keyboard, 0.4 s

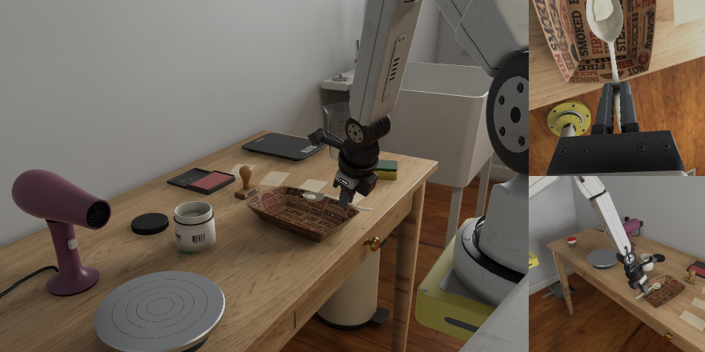R 144 410 858, -9 90 43, 65 -27 71, 7. Camera 501, -1 38 92, 100 3 0

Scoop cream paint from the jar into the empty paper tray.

> a4 f1 w4 k10 e1 l11 x3
